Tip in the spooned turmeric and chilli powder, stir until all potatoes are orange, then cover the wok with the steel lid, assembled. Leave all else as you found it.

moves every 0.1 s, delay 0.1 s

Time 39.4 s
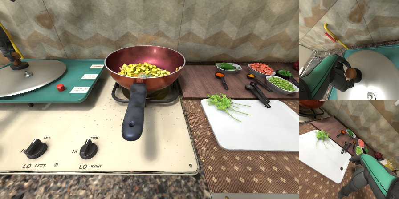C540 R613550291500600500501500600096t515488623i521606624m504606625r487607622l472604602e619570219 L377542359500600500564500423020t510477624i520428625m507456572r490459564l478460558e395543271 E500524

Lt495486499i504513498
Lt498487499i502513498
Lt496497500i504503500
Lt496501500i504500500
Lt496503500i503498500
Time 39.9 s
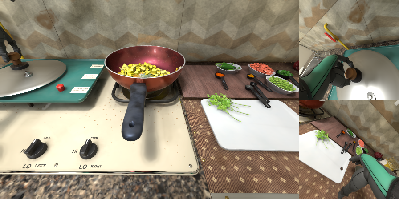C540 R613550291500600500501500600096t515488623i521606624m504606625r487607622l472604602e619570219 L377542359500600500564500423011t497471624i533434625m507456572r490459564l478460558e395543271 E500524

Lt500506500i499495500
Lt509508500i491492500
Lt517509500i483492500
Lt519507500i482494500
Lt513501499i489500499
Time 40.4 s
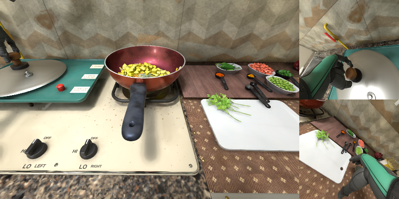C540 R613550291500600500501500600096t515488623i521606624m504606625r487607622l472604602e619570219 L377542359500600500563500423024t504479625i525425626m507456572r490459564l478460558e395543271 E500524

Lt506494499i496506499
Lt502490499i500511499
Lt501490499i501511499
Lt497491499
Lt496491498i503509498
